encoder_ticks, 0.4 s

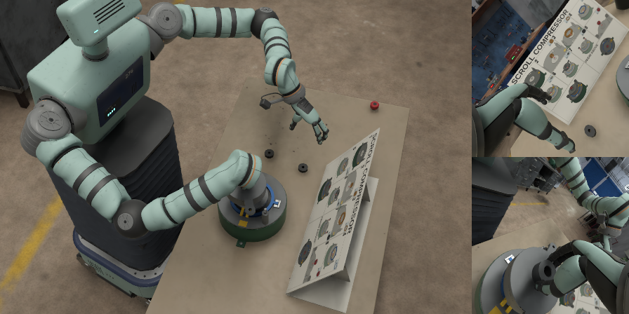R joints 76 26 -33 77 131 -119 -13, 519 -9 192, 0 0 -100, -39 92 0, 32, tips 13 17 104, 18 62 105, 3 61 105. L joints 63 61 -40 110 81 -100 85, 574 220 173, 0 0 -100, -100 1 0, 78, tips 13 6 105, 18 -85 105, 4 -84 105. Torso joints 190. Base. Camera 980 -699 1367, -35 50 -79, 84 54 -4
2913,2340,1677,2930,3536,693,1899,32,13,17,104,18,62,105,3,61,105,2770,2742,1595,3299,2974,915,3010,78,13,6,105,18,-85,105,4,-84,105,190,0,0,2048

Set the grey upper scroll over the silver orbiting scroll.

2965,2277,1658,2812,3599,616,1795,17,16,47,94,17,42,99,4,51,102,2769,2743,1595,3301,2973,915,3012,78,13,6,105,18,-85,106,4,-84,105,191,0,0,2048
